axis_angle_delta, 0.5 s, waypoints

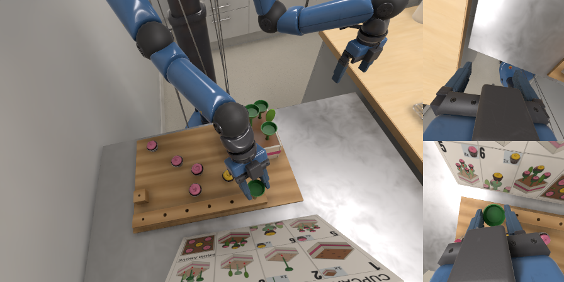R 702 100 144, 44 16 -88, 35 -94 0, 47. L 376 513 147, 0 0 -100, 21 -98 0, 94. Base. Camera 860 34 697, -52 -5 -86, 15 98 -15

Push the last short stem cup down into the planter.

right position: -5.0 -2.1 5.1; gripper: 4.5
left position: 0.0 0.0 0.0
base: 0.0 0.0 0.0
